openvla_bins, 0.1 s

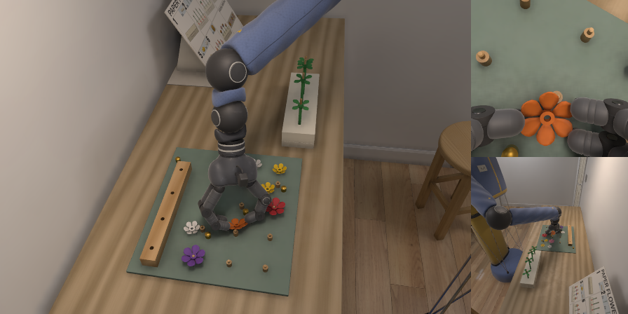R 1 159 967, 5 94 33, -97 13 -21, 38, tips 0 -33 159, 15 27 160, -15 27 160. Base. Camera 817, -6 -70 -71

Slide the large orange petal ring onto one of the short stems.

128 125 127 128 128 128 36 128 128 128 128 128 128 128 127 128 128 128 128
